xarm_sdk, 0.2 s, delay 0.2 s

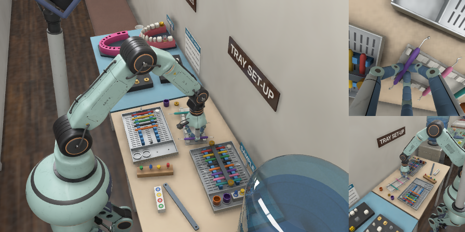R 461 153 28, 0 0 -100, 6 100 0, 11, tips 0 -16 147, 10 6 146, -10 6 147. Base. Camera 212 -934 1168, 10 73 -67, 99 -16 -2
arm.set_servo_cartesian([461.3, 152.8, 28.0, 179.8, 0.2, 176.7])
arm.set_gripper_position(65)
arm.move_thumb(0.0, -16.5, 146.5)
arm.move_index(10.0, 6.4, 146.0)
arm.move_middle(-10.4, 6.1, 146.7)
base.move(0.0, 0.0, 0.0)

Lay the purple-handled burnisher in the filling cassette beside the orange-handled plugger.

arm.set_servo_cartesian([448.1, 158.2, 62.4, 179.8, 0.2, 177.2])
arm.set_gripper_position(3)
arm.move_thumb(0.0, -10.1, 144.5)
arm.move_index(6.5, 2.1, 143.4)
arm.move_middle(-6.2, 1.5, 144.5)
base.move(0.0, -0.1, 0.0)
